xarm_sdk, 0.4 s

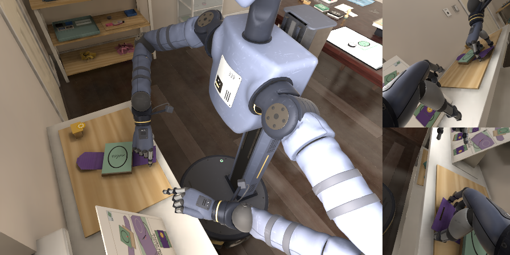R 379 -51 22, 0 1 -100, 27 96 1, 51, tips 14 1 125, 16 89 126, 6 45 63, -10 41 57, -22 41 51. L 341 198 84, 43 -38 -82, -61 55 -57, 72, tips 15 12 123, 15 -106 124, 6 -43 75, -10 -40 66, -22 -39 60. Base. Camera 444 496 821, -26 -60 -76, -93 36 3
right.set_servo_cartesian([379.4, -50.8, 22.0, 179.6, 0.1, 164.3])
right.set_gripper_position(451)
right.move_thumb(14.1, 1.2, 124.8)
right.move_index(15.5, 89.5, 125.8)
right.move_middle(6.5, 44.9, 62.7)
right.move_ring(-9.8, 40.8, 56.7)
right.move_little(-21.9, 41.2, 51.2)
left.set_servo_cartesian([340.6, 197.5, 83.9, -145.0, 0.2, -132.0])
left.set_gripper_position(635)
left.move_thumb(15.1, 12.3, 123.0)
left.move_index(15.3, -105.6, 123.7)
left.move_middle(6.4, -43.3, 74.7)
left.move_ring(-9.8, -39.8, 66.4)
left.move_little(-21.6, -39.2, 59.7)
base.move(0.0, 0.0, 0.0)

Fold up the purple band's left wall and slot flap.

right.set_servo_cartesian([398.9, 6.5, 22.0, 179.4, 0.1, 137.0])
right.set_gripper_position(318)
right.move_thumb(15.7, 11.3, 125.1)
right.move_index(16.0, 82.5, 127.1)
right.move_middle(6.5, 45.0, 62.6)
right.move_ring(-9.8, 43.3, 55.4)
right.move_little(-21.5, 41.0, 51.0)
left.set_servo_cartesian([340.6, 197.7, 84.0, -145.0, 0.2, -132.1])
left.set_gripper_position(632)
left.move_thumb(15.0, 11.9, 123.1)
left.move_index(15.6, -105.7, 124.2)
left.move_middle(6.4, -43.3, 74.6)
left.move_ring(-9.7, -39.5, 67.1)
left.move_little(-21.4, -39.2, 59.5)
